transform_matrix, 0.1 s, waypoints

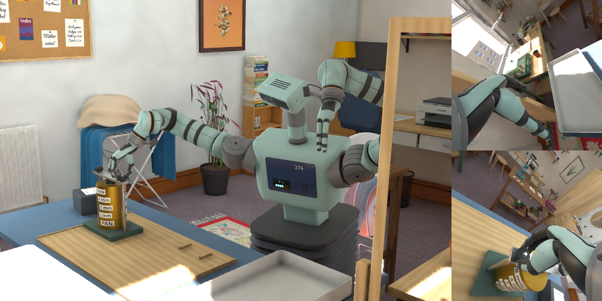R 490 -450 1041, 1 0 -100, 78 -62 1, 20, tips 11 23 104, 18 56 105, 3 55 105. L 450 236 1233, 0 0 -100, -96 -27 0, 81, tips 13 10 103, 18 -89 104, 3 -90 105. Base. Camera 1779 762 1557, -82 -52 -24, -53 85 1
right matrix: 0.620 0.784 0.007 0.490 0.784 -0.620 -0.004 -0.450 0.001 0.008 -1.000 1.041; gripper: 0.020; thumb: 0.011 0.023 0.104; index: 0.018 0.056 0.105; middle: 0.003 0.055 0.105
left matrix: 0.274 -0.962 -0.004 0.450 -0.962 -0.274 0.005 0.236 -0.005 0.002 -1.000 1.233; gripper: 0.081; thumb: 0.013 0.010 0.103; index: 0.018 -0.089 0.104; middle: 0.003 -0.090 0.105
base: 0.000 0.000 0.000

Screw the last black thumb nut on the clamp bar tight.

right matrix: 0.494 0.869 -0.005 0.490 0.870 -0.494 0.002 -0.450 -0.001 -0.006 -1.000 1.041; gripper: 0.008; thumb: 0.010 0.022 0.104; index: 0.018 0.057 0.105; middle: 0.003 0.056 0.105
left matrix: 0.262 -0.965 -0.003 0.450 -0.965 -0.262 0.002 0.236 -0.003 0.002 -1.000 1.233
base: 0.000 0.000 -0.001
